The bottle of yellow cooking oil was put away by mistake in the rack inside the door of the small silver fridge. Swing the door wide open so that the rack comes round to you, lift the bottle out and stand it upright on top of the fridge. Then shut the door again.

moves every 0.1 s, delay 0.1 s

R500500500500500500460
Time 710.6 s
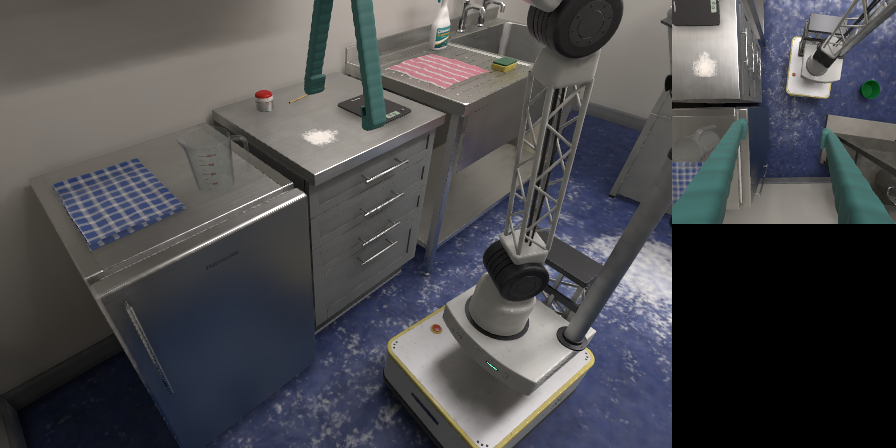C539 R506588451500600500556500417190e618546462

R496503498500502500460
R491507494500504501460
R482515488500508501500
R474521483500512502460
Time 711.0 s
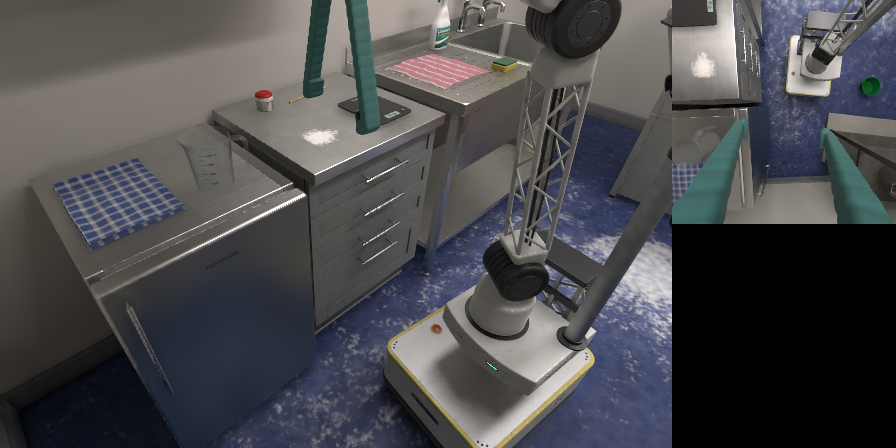C539 R504590449500600500552500415181e617546462

R466528479500516503460
R464530477500518504460
R462532475500518504460
R462532476500518504460
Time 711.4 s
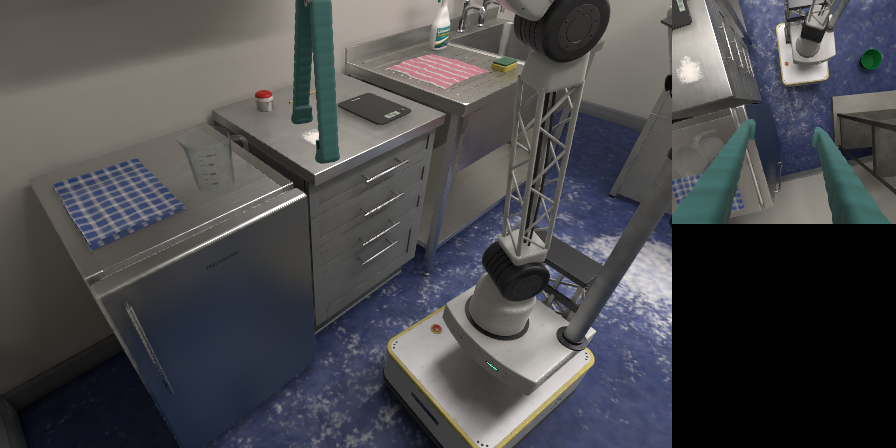C539 R488603439496600502528503404147e609547459

R461533476499518504460
R461532477499518504460
R461533477499517504460
R461533477500515504460
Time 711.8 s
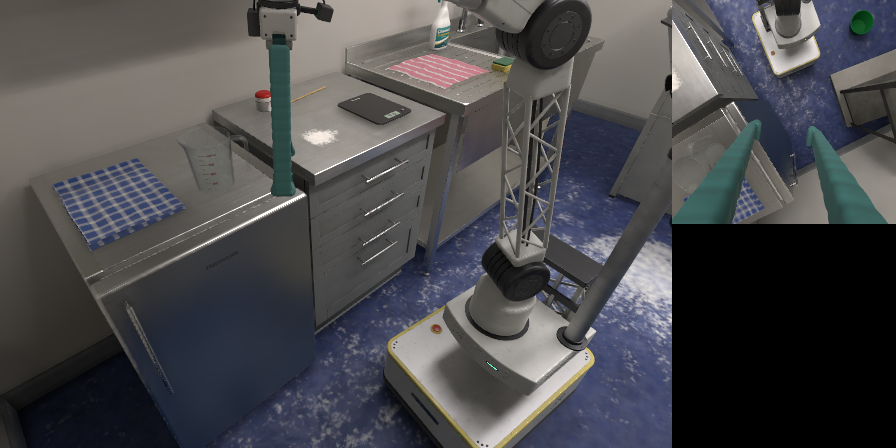C539 R474615430494600504505504400117e601549455

R462533477500512504460
R462533477499510504460
R461533478499509503460
R462533478499508503460
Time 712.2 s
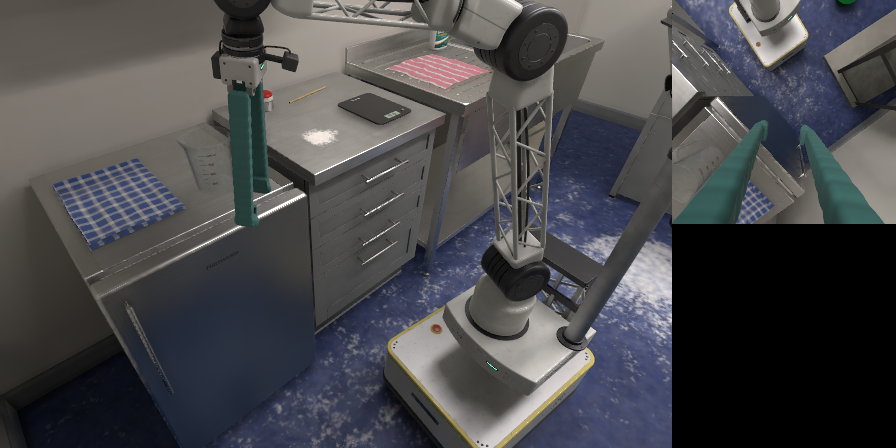C539 R458629420491599506487505401081e589552450

R461535479499508503500
R462533479499508503500
R461535479499509502500
R462535479500509502500
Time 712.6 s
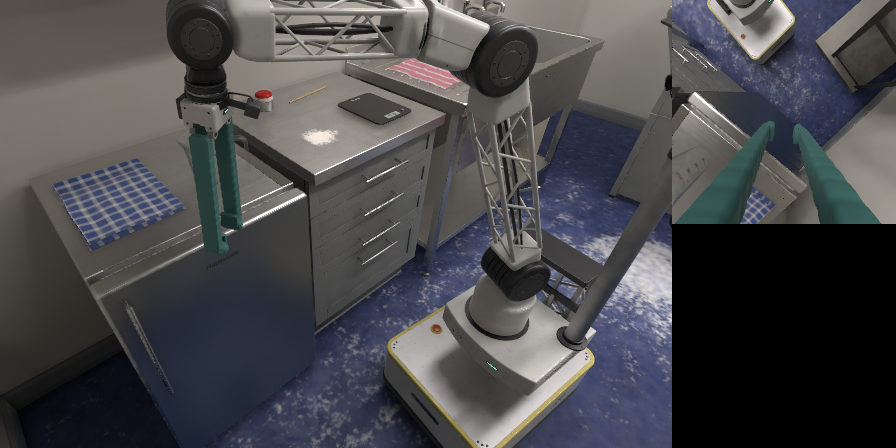C539 R441644411490599507475504403045e575558444

R462535480500508503500
R461534479500508503500
R461534480499509503500
R461535480499509503500
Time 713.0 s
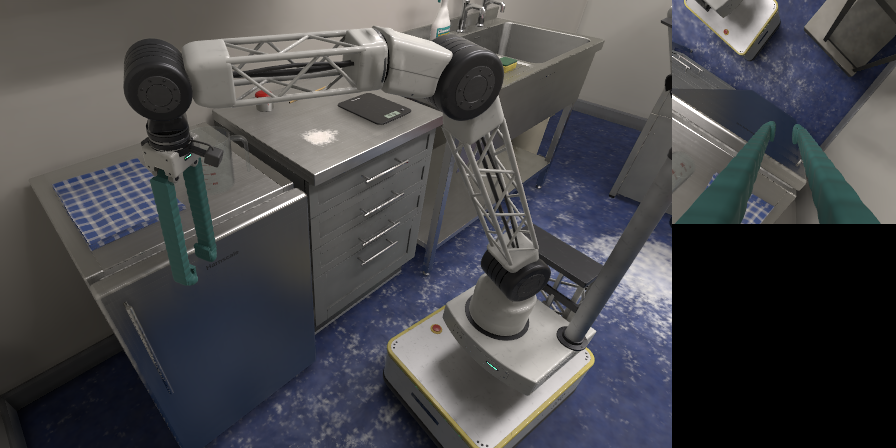C539 R425658403489599509463505407045e559566437

R462534481500509503500
R461535481500508503500
R461534483500510503500
R464530486500514504500
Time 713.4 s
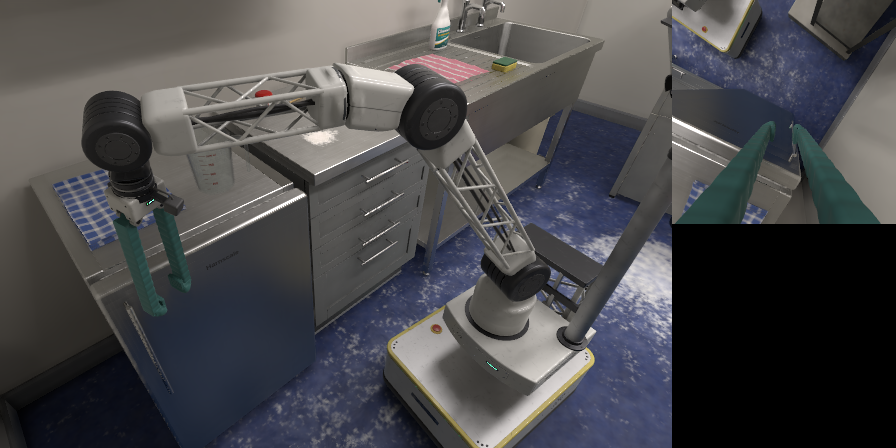C539 R409673395488599511451504413045e544577429

R465527489500516504500
R466524494500517504500
R466526503500516504500
R470529513500512503500
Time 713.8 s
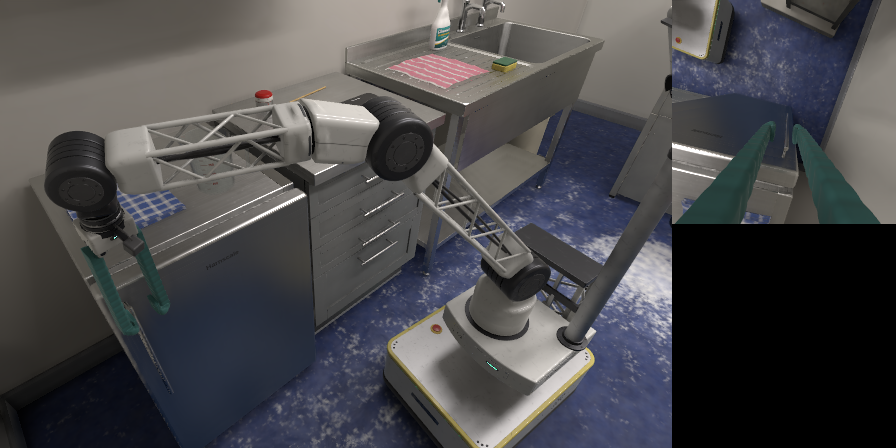C539 R394684391488598514431502427045e529590422

R476530518500507503500
R483530516
R490525512
R493518508
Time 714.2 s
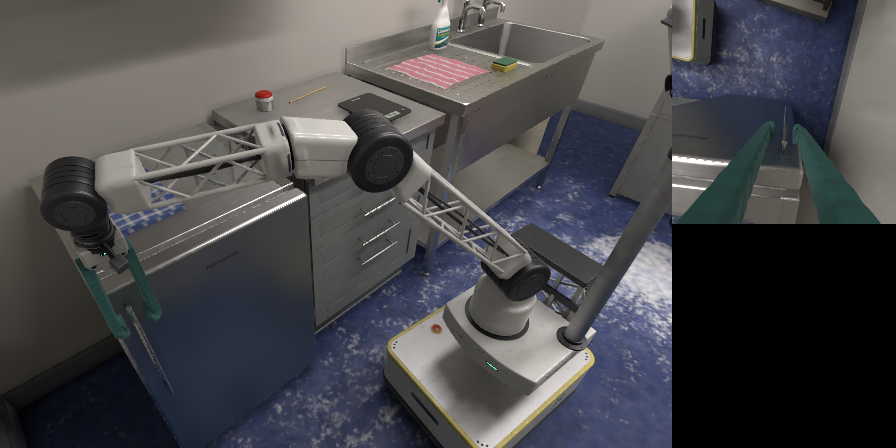C539 R385697398487598516425500434045e521597423

R496510505
R498504502
hold
hold
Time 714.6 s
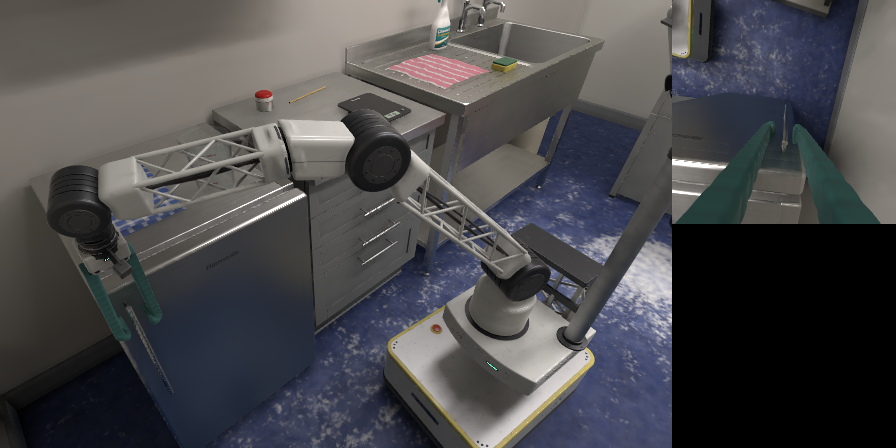C539 R384701399486598516425500434045e520597424

hold
R500500499
R499500498500500500460
R499500499500500500460
R499499500500500500460
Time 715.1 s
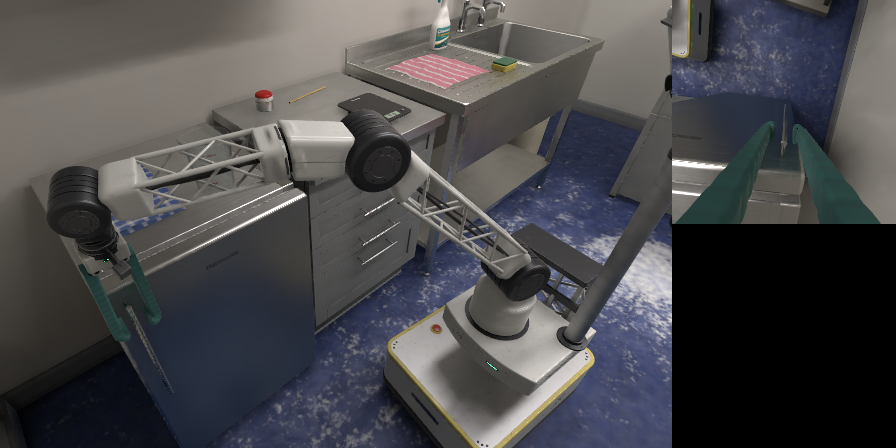C539 R383701399486598516425500434045e520597424

R500499500
R500500500500500500462
hold
hold
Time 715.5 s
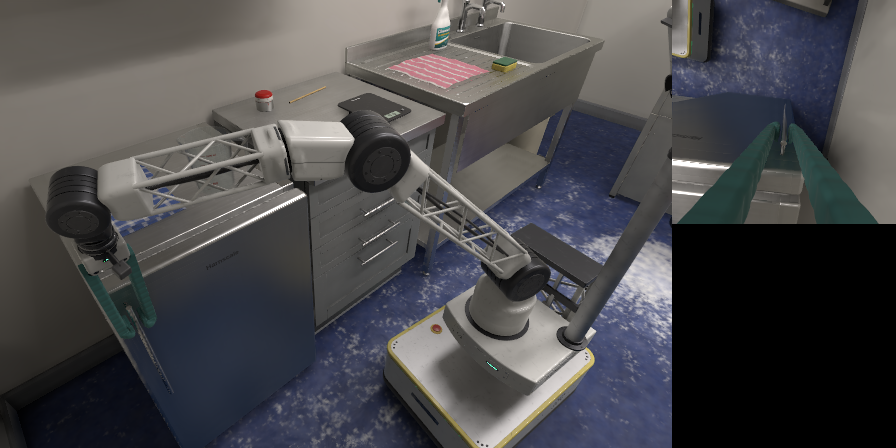C539 R383701399486598516425500434016e520597424

hold
hold
hold
R501499499
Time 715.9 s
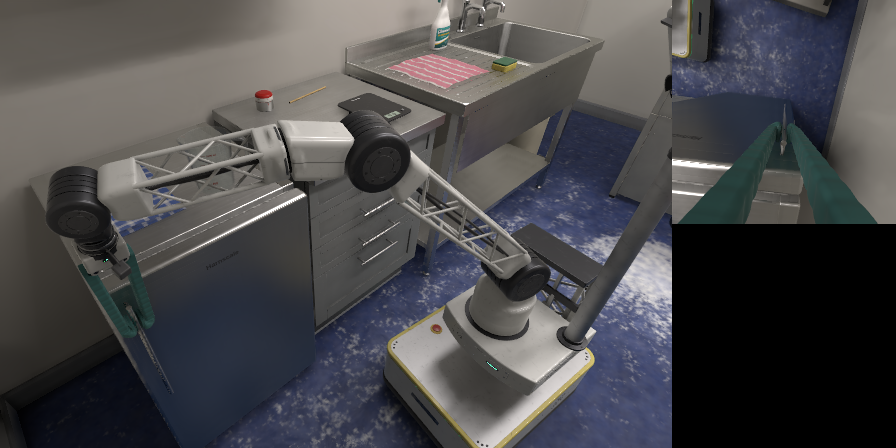C539 R383701399486598516425500434012e520597424

R504499496500499500500
R508499493500498500500
R514499489500496500500
R520499484500495499500
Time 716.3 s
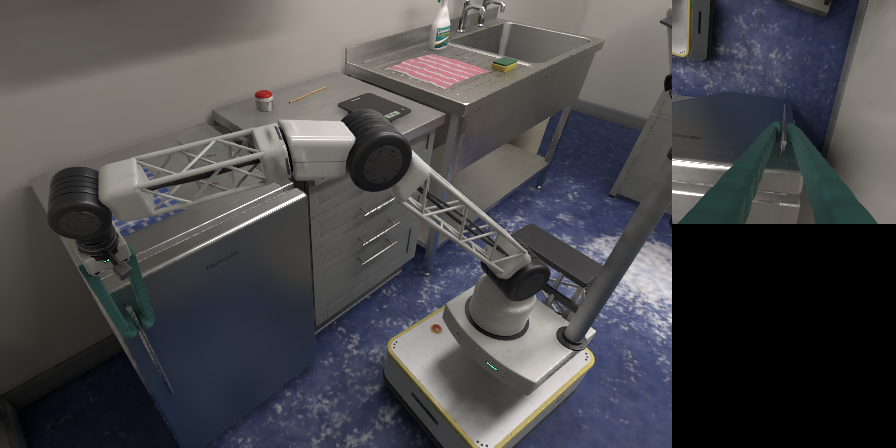C539 R383701399485598516426500433012e521597424

R531500476499493498500
R540500469499491498500
R544499468500490499500
R545499469500491499500
